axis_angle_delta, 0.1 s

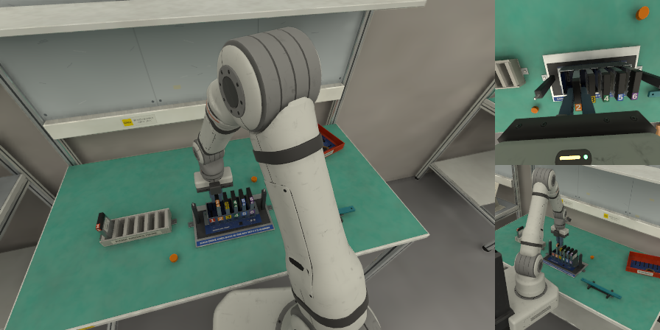R 458 227 135, 0 0 -100, 18 -98 0, 13. Base. Camera 4 146 775, 68 -4 -73, -5 -100 0

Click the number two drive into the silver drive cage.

position: 0.0 0.0 -1.7; gripper: 0.0
base: 0.0 0.0 0.0
